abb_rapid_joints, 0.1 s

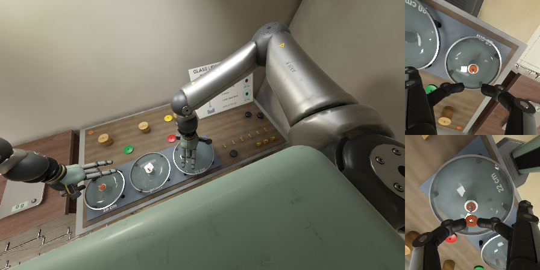R joints 93 22 -116 118 -67 -9 33, 396 -82 117, 0 0 -100, -87 50 0, 17, tips 0 -20 129, 23 89 140, 0 15 130, -23 87 142. L joints 91 72 -105 124 -78 -8 70, 394 357 156, 1 0 -100, -34 94 0, 27, tips 0 24 129, 23 -100 132, 0 -21 130, -23 -102 129. Torso joints 819. Base. Camera 116 -24 732, 47 -20 -86, -38 -92 0
T_ROB_R: MoveAbsJ [93.4,22.1,-115.9,117.6,-66.5,-8.6,33.0], vmax, fine, tool0;
T_ROB_R: g_MoveTo 17.0;
T_ROB_R: Set_thumb [0.0,-19.6,129.3];
T_ROB_R: Set_index [23.0,88.9,140.1];
T_ROB_R: Set_middle [0.0,15.1,130.2];
T_ROB_R: Set_ring [-23.0,86.6,141.6];
T_ROB_L: MoveAbsJ [91.1,72.1,-105.5,123.5,-77.7,-8.2,70.4], vmax, fine, tool0;
T_ROB_L: g_MoveTo 27.2;
T_ROB_L: Set_thumb [0.0,23.6,128.6];
T_ROB_L: Set_index [23.0,-99.5,131.9];
T_ROB_L: Set_middle [0.0,-21.4,130.5];
T_ROB_L: Set_ring [-23.0,-102.1,129.1];
Set_torso [819.2];
Set_base [0.0,0.0,0.0];

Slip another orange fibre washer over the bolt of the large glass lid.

T_ROB_R: MoveAbsJ [92.2,22.3,-115.4,117.2,-66.8,-9.5,32.4], vmax, fine, tool0;
T_ROB_R: g_MoveTo 2.5;
T_ROB_R: Set_thumb [0.0,-14.0,126.2];
T_ROB_R: Set_index [23.0,88.7,140.3];
T_ROB_R: Set_middle [0.0,8.1,126.7];
T_ROB_R: Set_ring [-23.0,90.3,139.2];
T_ROB_L: MoveAbsJ [91.3,72.3,-105.3,123.7,-77.9,-8.0,70.5], vmax, fine, tool0;
T_ROB_L: g_MoveTo 27.7;
T_ROB_L: Set_thumb [0.0,24.2,128.7];
T_ROB_L: Set_index [23.0,-103.3,128.2];
T_ROB_L: Set_middle [0.0,-20.7,130.4];
T_ROB_L: Set_ring [-23.0,-101.9,129.3];
Set_torso [817.4];
